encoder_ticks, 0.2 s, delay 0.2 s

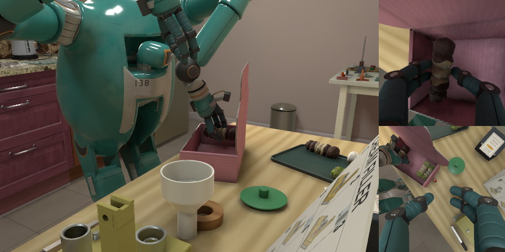R joints 79 69 -33 108 103 -93 81, 458 -182 335, 15 37 -92, 93 -38 0, 28, tips 0 -23 145, 12 22 146, -12 22 146. L joints 121 20 -121 115 -87 69 47, 339 105 66, 15 47 -87, 47 -81 -35, 32, tips 0 24 145, 12 -25 147, -12 -25 146. Torso joints 471. Base. Camera 959 -701 403, -65 70 -30, 73 68 0
2942,2836,1667,3276,3220,985,2970,28,0,-23,145,12,22,146,-12,22,146,3425,2281,673,3355,1055,2834,2581,32,0,24,145,12,-25,147,-12,-25,146,471,0,0,2048

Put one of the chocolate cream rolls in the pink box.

2939,2835,1665,3274,3219,987,2968,28,0,-24,145,12,22,146,-12,22,146,3387,2258,650,3331,1019,2815,2599,17,0,21,144,12,-22,146,-12,-23,146,472,0,0,2048
